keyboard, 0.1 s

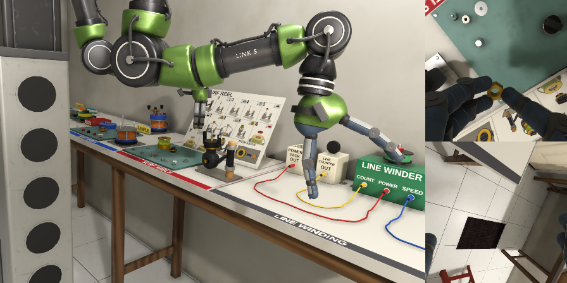R 250 153 539, 52 82 -24, 81 -56 -14, 126, tips 0 -75 146, 12 74 147, -12 74 147. L -42 198 1223, -2 100 1, -12 -2 99, 9, tips 0 14 146, 12 -13 147, -12 -10 147. Base. Camera 338, 1 21 98, 100 -7 0

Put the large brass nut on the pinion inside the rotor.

L> d9 r10 s19 e4 x9
